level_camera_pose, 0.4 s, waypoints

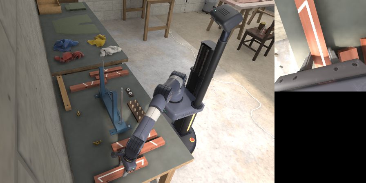R -9 1006 475, -24 97 -10, -43 -1 91, 45. Base. Camera 1789, 5 67 75, 100 -7 0
R498752369476597490457499591045 B500500500

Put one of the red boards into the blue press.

R496717381475592469475525594035
